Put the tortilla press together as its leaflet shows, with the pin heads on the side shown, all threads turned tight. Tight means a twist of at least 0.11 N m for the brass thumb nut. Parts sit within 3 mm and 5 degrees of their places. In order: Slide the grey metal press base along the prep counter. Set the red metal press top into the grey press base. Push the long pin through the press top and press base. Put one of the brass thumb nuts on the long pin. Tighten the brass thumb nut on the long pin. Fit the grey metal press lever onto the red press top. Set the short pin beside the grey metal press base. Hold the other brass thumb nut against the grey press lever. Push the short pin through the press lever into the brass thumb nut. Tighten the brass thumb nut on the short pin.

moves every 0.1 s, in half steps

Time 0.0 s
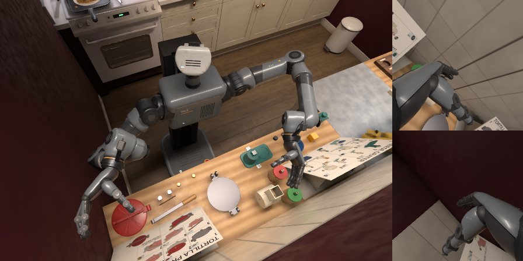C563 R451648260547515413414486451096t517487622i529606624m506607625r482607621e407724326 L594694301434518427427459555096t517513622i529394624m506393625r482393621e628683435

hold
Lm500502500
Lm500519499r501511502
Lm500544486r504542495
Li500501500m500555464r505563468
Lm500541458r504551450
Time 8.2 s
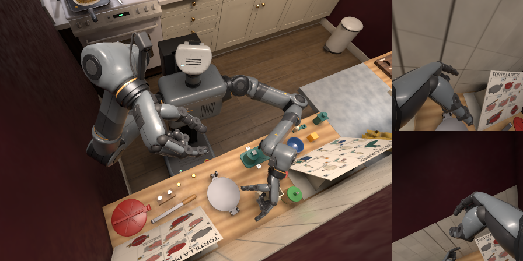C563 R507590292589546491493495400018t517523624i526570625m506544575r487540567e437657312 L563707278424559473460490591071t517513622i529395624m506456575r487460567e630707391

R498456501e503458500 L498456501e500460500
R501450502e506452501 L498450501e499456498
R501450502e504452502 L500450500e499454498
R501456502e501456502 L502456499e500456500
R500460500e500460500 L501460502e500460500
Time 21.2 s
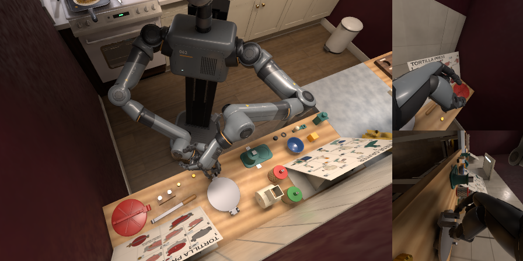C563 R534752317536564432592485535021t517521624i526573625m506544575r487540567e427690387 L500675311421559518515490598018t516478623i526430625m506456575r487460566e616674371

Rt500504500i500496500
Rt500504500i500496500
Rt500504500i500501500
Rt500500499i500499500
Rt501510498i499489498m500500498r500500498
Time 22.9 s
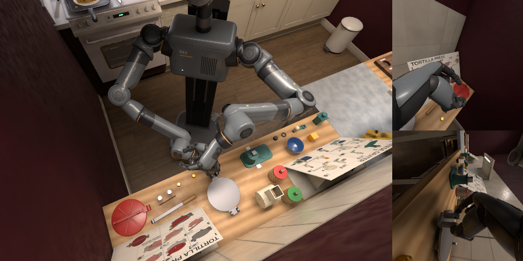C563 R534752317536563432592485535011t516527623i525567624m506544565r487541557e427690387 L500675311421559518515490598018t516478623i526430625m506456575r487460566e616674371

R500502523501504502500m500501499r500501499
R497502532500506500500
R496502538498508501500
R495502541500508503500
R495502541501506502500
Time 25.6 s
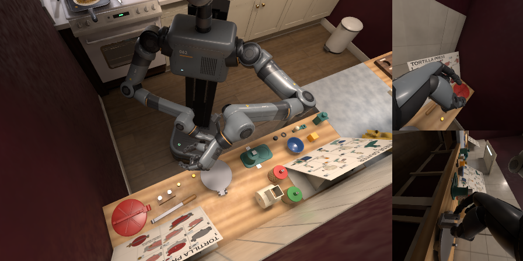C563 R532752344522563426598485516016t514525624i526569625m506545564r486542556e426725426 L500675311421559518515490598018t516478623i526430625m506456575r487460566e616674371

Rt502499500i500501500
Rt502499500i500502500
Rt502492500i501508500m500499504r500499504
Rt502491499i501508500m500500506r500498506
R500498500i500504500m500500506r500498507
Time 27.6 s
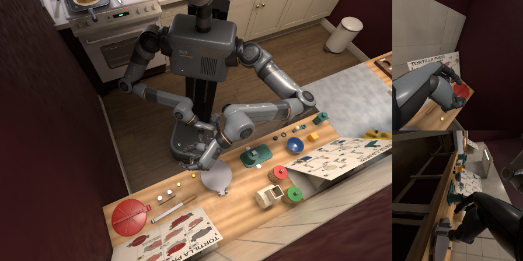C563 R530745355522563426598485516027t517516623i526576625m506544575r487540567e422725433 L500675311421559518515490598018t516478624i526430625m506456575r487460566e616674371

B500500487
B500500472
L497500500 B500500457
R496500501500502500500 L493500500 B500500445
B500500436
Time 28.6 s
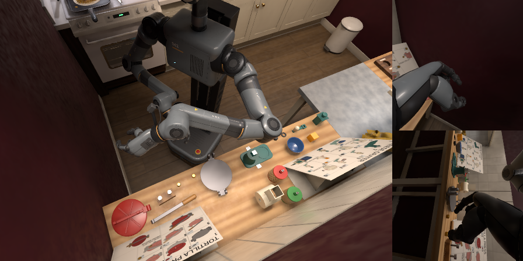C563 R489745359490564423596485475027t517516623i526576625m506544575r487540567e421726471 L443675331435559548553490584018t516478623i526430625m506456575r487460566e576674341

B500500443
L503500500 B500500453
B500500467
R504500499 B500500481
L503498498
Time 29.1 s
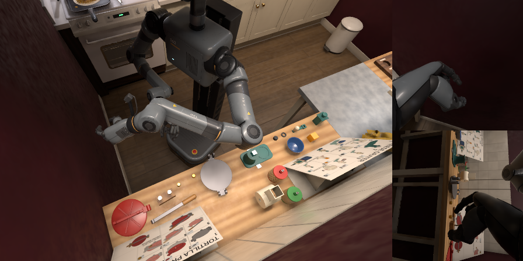C563 R476745364480563425591485462027t517516623i526576625m506544575r487540567e424726486 L426675343442559556564490577018t516478623i526430625m506456575r487460566e557674333

R503500498 L505498496
hold
hold
hold
Rt500501500i500499500 L504510492499494496500t500501500i500498500
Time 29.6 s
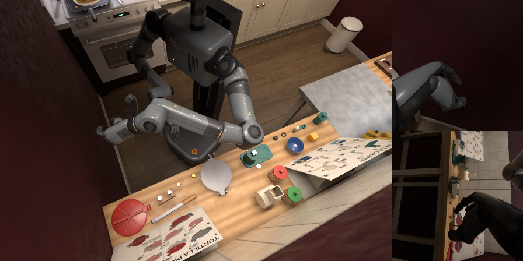C563 R476745364480563425592485463027t517516623i526576625m506544575r487540567e424726486 L427675342442559556563490577018t516478623i526430625m506456575r487460566e558674333

Rt500505500i500496500 L512524479500488490500t501506500i501494500
L519542461498478481500
Ri500496500 L525558449496470475500t500504500
Rt500499500i500500501 L527566442497466472500
Rt500506499i499494499m500500499r500500499 L529568438497464470500
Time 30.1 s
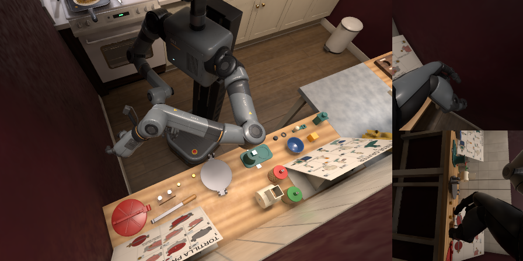C563 R476745364480563425592485463021t517520623i526572625m506544575r487540567e424726486 L433690329443572540539481590026t517483624i526424625m506456575r487460566e560674333

Rt499500500i500498500m500500501r500499500 L528568437497462470500
Rt500504500i500494499m500499500r500500499 L526570438497464470500
Rt501513498i499487497m500500497r500500498 L529572438497464470500
Rt500501500i500499500m500500499r500501500 L529570438496464468500
Rt500496501i501506501m500500501r500500501 L526570438496464468500e462506496
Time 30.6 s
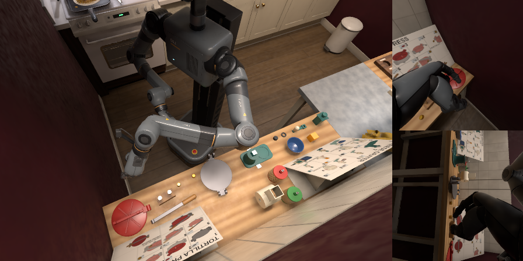C563 R476745364480563425592485463009t517528622i525564624m506544573r487540565e424726486 L442709311456588520501478598026t517483624i526424625m506456575r487460567e554675333

L525570439496464471500e458508497
L523566440496464471500e456508498
L524566442497466472500
L525566439497466472500
L526570438497464470500
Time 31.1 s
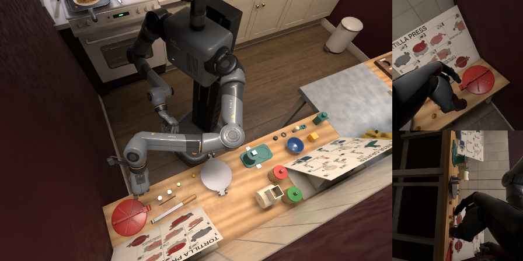C563 R476745364480563425591485462018t517522624i526570625m506544575r487540566e424726486 L449726296475596507467484593026t517483624i526424625m506456575r487460567e543678332

L525570439496464468500
L523572440496464471500
L519570448496470475500
L516568461497478482500
L509564478497488490500e457518519
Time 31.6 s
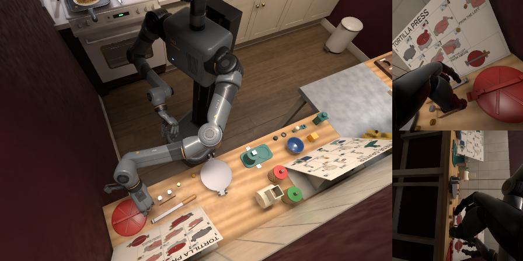C563 R476745364480564425591485462018t517522624i526570625m506544575r487540566e424726486 L455747280499600501439499579026t517483624i526424625m506456575r487460567e524684337

L504558492e475516514
L500542497
L500528500
L500514500
hold
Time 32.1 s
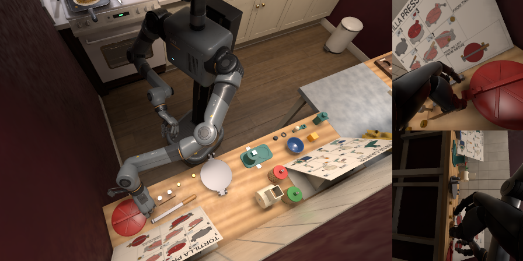C563 R476745364480564425592485463018t517522624i526570625m506544575r487540566e424726486 L456755279500600500438500579026t517483624i526424625m506456575r487460567e520687339

hold
hold
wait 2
L501506502t500497500i500502500
L502512503t501491499i500508499m500500498r500500499
L504520505t500497500i500502500m500499500r500500501
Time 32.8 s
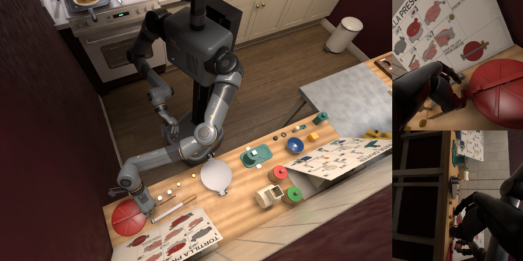C563 R476745364480563425592485463018t517522624i526570625m506544575r487540566e424726486 L456757280500600500438500579022t517480623i526427625m506456575r487460566e521688340

L504526505502500499500t500492499i499507499m500500499r500500499
L505532506t499503500i500498500m500500501r500500501
L506534505
L506526505t500505501
L502514503
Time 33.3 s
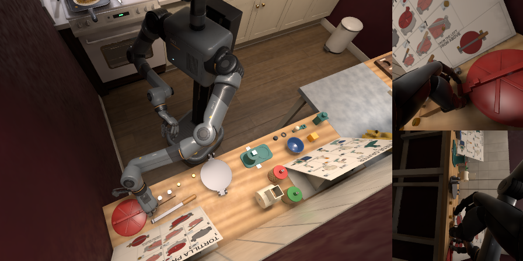C563 R476745364480564425592485463018t517522624i526570625m506544575r487540566e424726486 L457764281500600501438500579022t516480623i526427624m506456575r487460567e520691341

L501506502
hold
hold
Lt500495500i500501501
Lt500493500i500504501
hold
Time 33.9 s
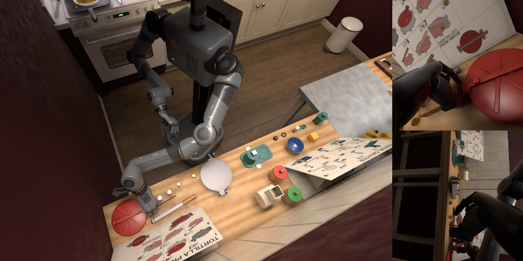C563 R476745364480563425592485463018t517522624i526570625m506544575r487540566e424726486 L457765281500600501438500579020t517479624i526428625m506456575r487460567e520692341

Lt500494500i499507500
Lt500495500i499508500
Lt500496500i499508499
Lt500495500i500503499
Lt501490497i499513496m500500499r500500499
Lt502480493i498523492m500500497r500500497
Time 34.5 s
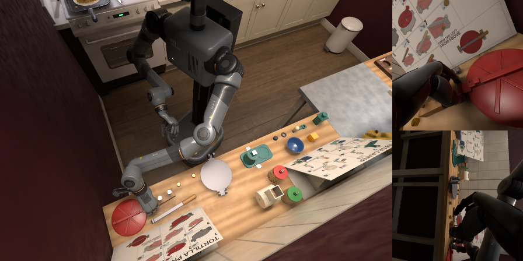C563 R476745364480563425592485463018t517522624i526570625m506544575r487540566e424726486 L458765281500600501438500579009t517470624i525434625m506456575r487460567e520692341

Lt503473489i497531487
Li498529487m500500497r500500497
Lt504473489m500500497r500500497
Li498527488m500500497r500500497
Lm500500497r500500497
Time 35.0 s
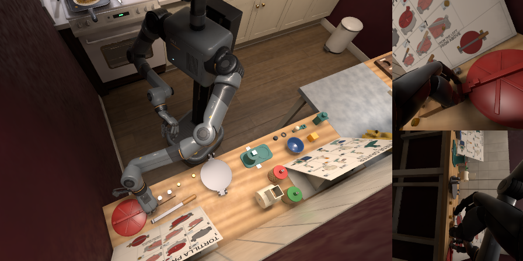C563 R476745364480563425592485463018t517522624i526570625m506544575r487540566e424726486 L458765281501600500438500579006t516469623i525437625m506456570r487460562e520692341

hold
Lm500500497r500500497
hold
Lm500500497r500499498
L501500502503502500500
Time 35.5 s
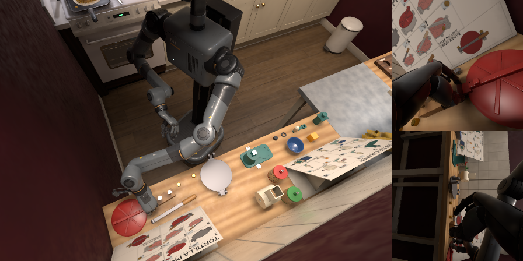C563 R476745364480563425592485463018t517522624i526570625m506544575r487540566e424726486 L458765281501600500438501579006t516469623i525437625m506456565r487459558e520692341

L501496502
L500490500503504500500m500499498r500499499
L501482494502506499500
L502468489503508498500
L500456483503512498500
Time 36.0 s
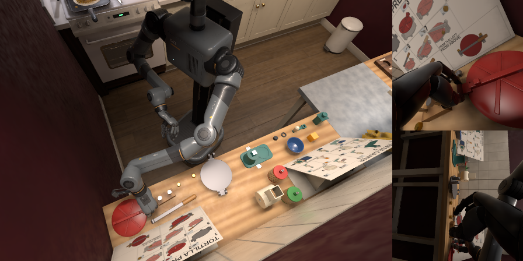C563 R476745364480564425592485463018t517522624i526570625m506544575r487540566e424726486 L458762280502600501441500581007t516469623i525437625m506455563r487458557e521690341

L496442475502518496500
L495436466502524496500
L493434460502530496500e507462482
L491434454501534494500e502460486
L487434455500540493500e499464488
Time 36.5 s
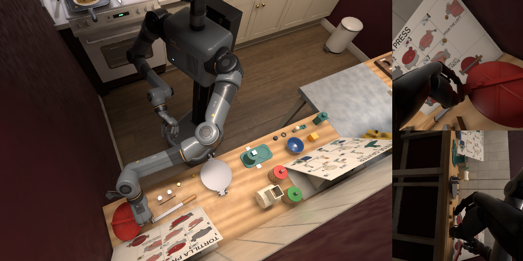C563 R476745364480564426592485463018t517522624i526570625m506544575r487540566e424726486 L457747270508600502461501592007t517469623i525437625m506455563r487458557e521682337

L482436456500544493500e496468491
L477440460500546493500e494472495
L474446465499546496500e492476496
L470452473499546496500e493478498
L466456481496548495500e498478497
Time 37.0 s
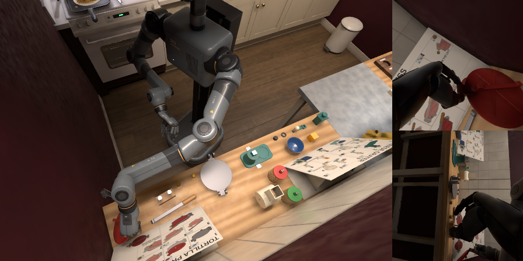C563 R476746364480564426591485462018t517522624i526570625m506544575r487540566e424726486 L449733259516599497506502600007t517469623i525437625m506455563r487458557e519675337

L464458492496548495500
L466462501498548497500
L466466508498548497500
L469470516495548496500
L472474526496548498500
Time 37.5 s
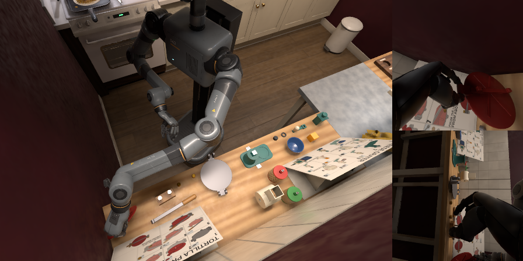C563 R476745364480564426591485463018t517522624i526570625m506544575r487540566e424726486 L439726259516598486549505587007t517469623i525437625m506455563r487458557e521671335

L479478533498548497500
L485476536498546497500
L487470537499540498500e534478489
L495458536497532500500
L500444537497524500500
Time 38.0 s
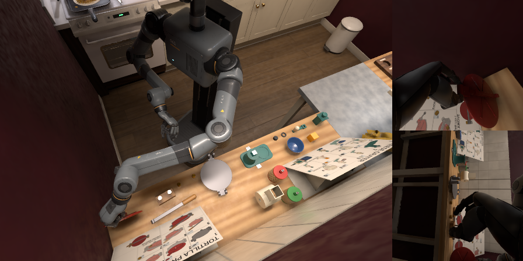C563 R476746363480564426591485463018t517522624i526570625m506544575r487540566e424726486 L436721267512597478577505564007t514469623i525437625m506455563r487458557e530668332

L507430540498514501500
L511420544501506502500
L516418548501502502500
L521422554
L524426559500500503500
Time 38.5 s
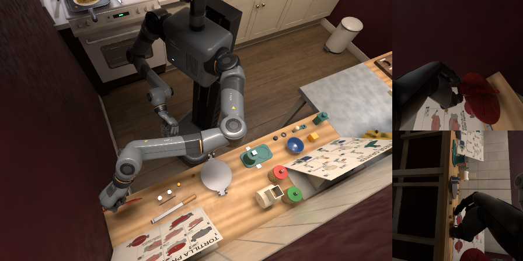C563 R476746364480564426592485463018t517522624i526570625m506544575r487540566e424726486 L440703279511597477580505560007t513469623i525437625m506455563r487458557e540661331

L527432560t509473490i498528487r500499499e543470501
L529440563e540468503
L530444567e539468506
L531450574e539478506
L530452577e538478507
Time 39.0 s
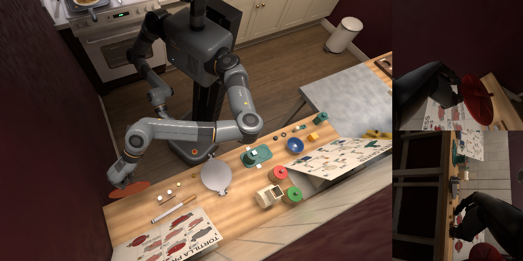C563 R476746363480564426592485463018t517522624i526570625m506544575r487540566e424726486 L447692294510597477580506560007t514469623i525437625m506455563r486457556e552654332

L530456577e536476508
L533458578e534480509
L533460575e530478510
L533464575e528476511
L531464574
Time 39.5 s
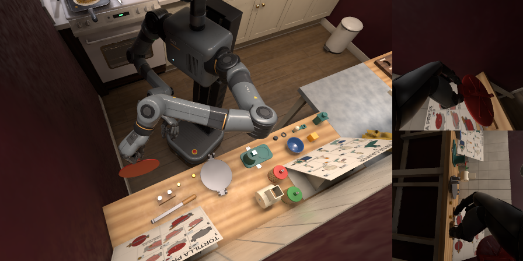C563 R476745364480564426592485463018t517522624i526570625m506544575r487540566e424726486 L455684314510597477580506560007t515470623i525437625m506455563r486457556e561648334

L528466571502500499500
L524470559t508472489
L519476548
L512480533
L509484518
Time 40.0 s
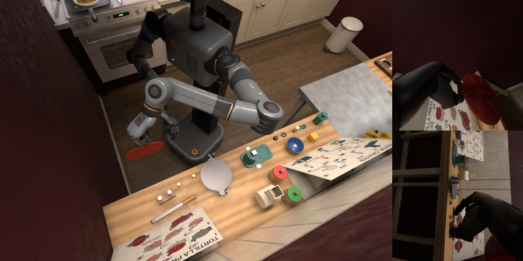C563 R476745364480564425592485463018t517522624i526570625m506544575r487540566e424726486 L461679329511597477580505560008t516470623i525437625m506455563r486457556e565645336

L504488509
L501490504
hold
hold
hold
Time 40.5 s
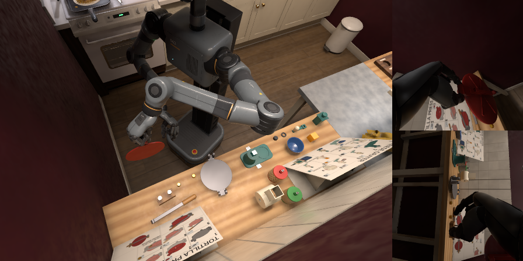C563 R476745364480564426592485463018t517522624i526570625m506544575r487540566e424726486 L462679329511597478580505560008t516470623i525436625m506455563r486457556e565645336

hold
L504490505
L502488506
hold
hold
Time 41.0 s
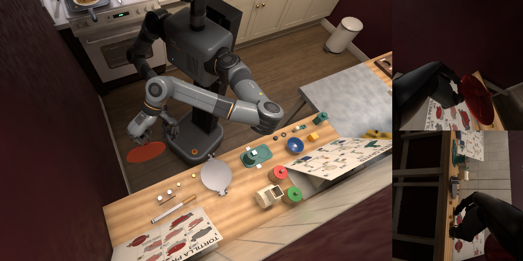C563 R476746364480564426592485463018t517522624i526570625m506544575r487540566e424726486 L462678329511597478580505560008t516470623i525436625m506455563r486457556e565645336

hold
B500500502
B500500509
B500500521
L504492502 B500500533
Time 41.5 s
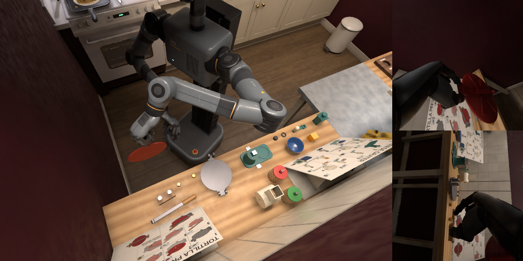C563 R478745363482564425592485465018t517522624i526570625m506544575r487540566e424726484 L464678328512597478578505562008t517470623i525436625m506455563r486457556e568645337

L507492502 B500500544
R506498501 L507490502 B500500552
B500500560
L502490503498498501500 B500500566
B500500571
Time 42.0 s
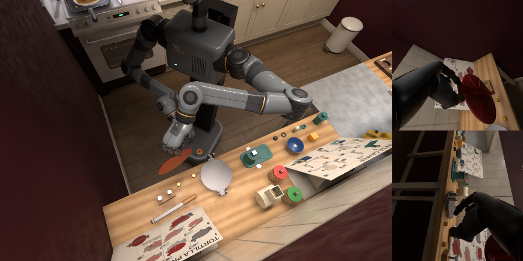C563 R498745356497564423598485484018t517522624i526570625m506544575r487540566e420726464 L492678319516597481564505577008t517470623i525436625m506455563r486457556e592645350

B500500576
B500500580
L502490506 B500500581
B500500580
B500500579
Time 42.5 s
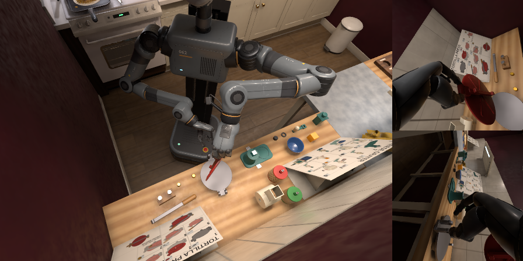C563 R532745355522564426598485516018t517522624i526570625m506544575r487540566e423726435 L538678318521597487536505593008t516470623i525436625m506455563r486457556e619645376

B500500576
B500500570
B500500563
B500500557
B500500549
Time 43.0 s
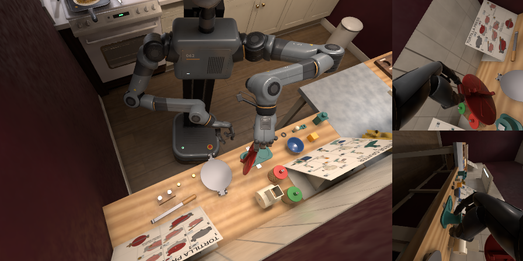C563 R556745361539564433591485539018t517522624i526570625m506544575r487540566e431726411 L571678327524597492512505599008t516470623i525436625m506455563r486457556e637645404

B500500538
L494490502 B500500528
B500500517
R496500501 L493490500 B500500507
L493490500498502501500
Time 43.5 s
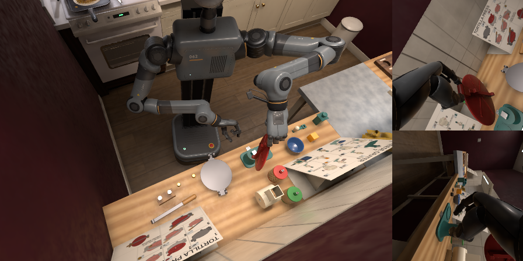C563 R563746364544564437588485546018t517522624i526570625m506544575r487540566e436726403 L580678331524597494505505600008t516470623i525436625m506455563r486457556e641645415

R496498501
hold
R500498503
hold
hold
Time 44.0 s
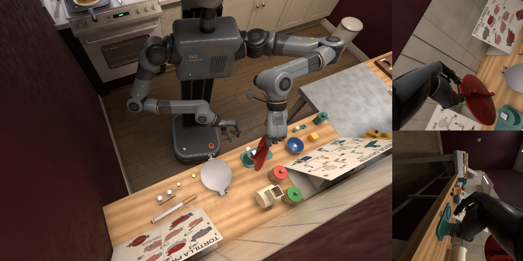C563 R563746364544564437588485546018t517522624i526570625m506544575r487540566e436726403 L580678331524597494505505600008t516470623i525436625m506455563r486457556e641645415

hold
hold
L492494503498504501500
L487498502498508501500
L478504504497514500500
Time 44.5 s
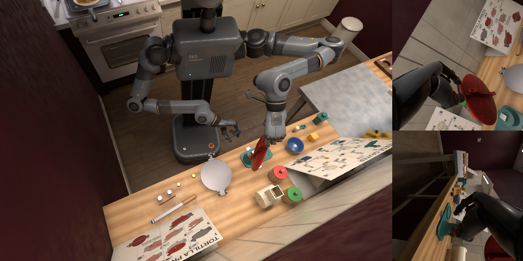C563 R563746364544564437588485546018t517522624i526570625m506544575r487540566e436726404 L578679331523597493508505600008t516470623i525436625m506455563r486457556e641645415

L468512501497520500500
L454522499500528500500
L444530499500536500500
L437534499497542500500
L434536499497544500500
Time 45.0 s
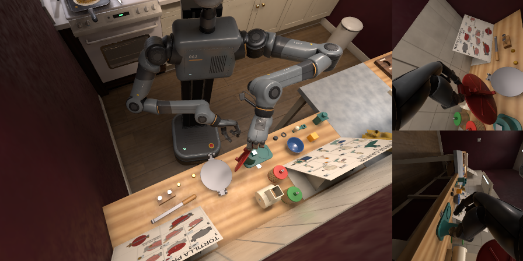C563 R563746364544564437588485546018t517522624i526570625m506544575r487540566e436726403 L566688330521597486536505593008t516470623i525436625m506455563r486457556e640650411

L434536499497544500500
L437536499498544501500
L439536498498544501500e489522476
L437536499498544501500e484518472
L437534499498542501500e483518470
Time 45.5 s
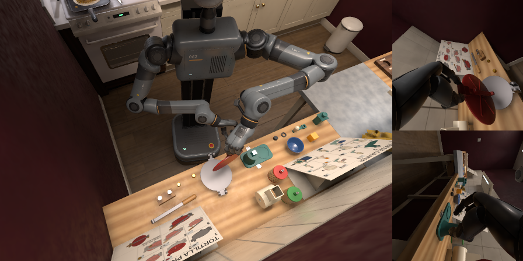C563 R563746364544564437588485546018t517522624i526570625m506544575r487540566e436726403 L548701328513597478573505568008t516470623i525436625m506455563r486457556e637657403

L440530500498540501500
L452524499498534501500
L464516502498524501500
L478506501498514501500
L488498501500508503500
